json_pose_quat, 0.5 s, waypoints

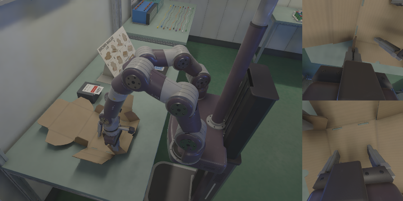R 459 80 800, 0 43 -90, 100 1 0, 87. L 376 165 851, -9 1 -100, 0 -100 -1, 7. Base. Camera 129 670 1679, 14 -72 -68, -97 -24 6
{"right": {"position": [0.459, 0.080, 0.800], "rotation": [0.156, -0.685, -0.694, -0.157], "gripper": 0.087}, "left": {"position": [0.376, 0.165, 0.851], "rotation": [0.005, -0.999, -0.002, 0.045], "gripper": 0.007}, "base": [0.000, 0.000, 0.000]}

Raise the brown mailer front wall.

{"right": {"position": [0.456, 0.080, 0.790], "rotation": [0.155, -0.682, -0.698, -0.152], "gripper": 0.088}, "left": {"position": [0.438, 0.164, 0.823], "rotation": [0.005, -0.998, -0.006, 0.063], "gripper": 0.005}, "base": [0.000, 0.000, -0.001]}
